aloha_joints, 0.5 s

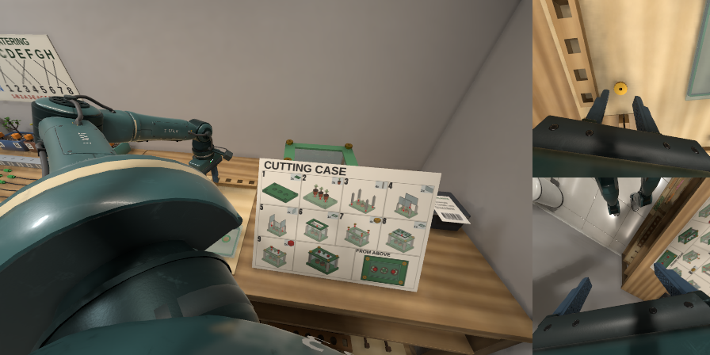R joints 131 39 -94 114 -52 97 -104, 329 -126 383, 0 0 -100, 0 100 0, 110. L joints 67 102 -92 84 -82 66 -83, 264 643 65, 0 0 -100, -90 -44 0, 42. Torso joints 483. Base. Head 53 38. Camera 81 68 543, 47 62 -62, 80 -61 0
[1.172, 1.772, -1.614, 1.474, -1.437, 1.148, -1.445, 0.38, 2.281, 0.684, -1.638, 1.989, -0.911, 1.694, -1.813, 1.00, 0.483, 0.000, 0.000, 0.000, 0.920, 0.671]

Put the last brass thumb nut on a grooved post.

[1.130, 1.718, -1.672, 1.433, -1.414, 1.050, -1.446, 0.38, 2.281, 0.684, -1.638, 1.989, -0.911, 1.694, -1.813, 1.00, 0.483, 0.000, 0.000, -0.001, 0.919, 0.670]
